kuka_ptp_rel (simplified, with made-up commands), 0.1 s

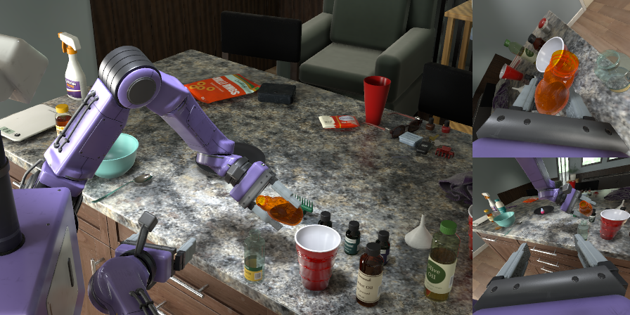R joints 80 24 98 142 9 61 47, 291 158 190, 33 90 -28, 94 -34 1, 88. L joints 149 2 -33 117 120 -76 2, 542 335 125, 71 -50 -50, -63 -13 -76, 54. Torso joints 735. Camera 360 -845 918, 6 87 -48, 100 -7 -1

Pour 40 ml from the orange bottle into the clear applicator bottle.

L: PTP_REL {A1 -0.26, A2 -0.64, A3 0.23, A4 0.25, A5 1.13, A6 -0.09, A7 -0.57}
L: GRIP(44.8)
